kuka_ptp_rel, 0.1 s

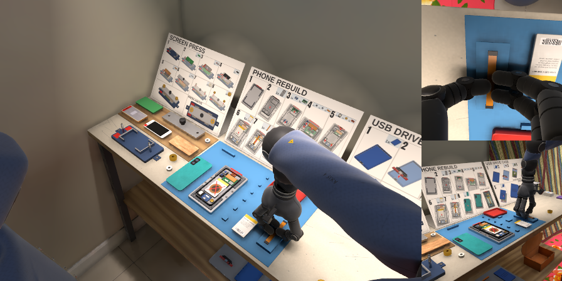R joints 128 37 -123 120 -69 21 75, 659 -193 17, 0 0 -100, -5 100 0, 0, tips 0 -12 158, 15 10 159, -15 10 159. Torso joints 451. Camera 146 -472 860, 51 55 -66, 72 -69 -1

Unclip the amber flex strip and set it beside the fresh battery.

PTP_REL {A1 -0.13, A2 0.03, A3 -0.02, A4 0.14, A5 0.09, A6 -0.38, A7 0.10}
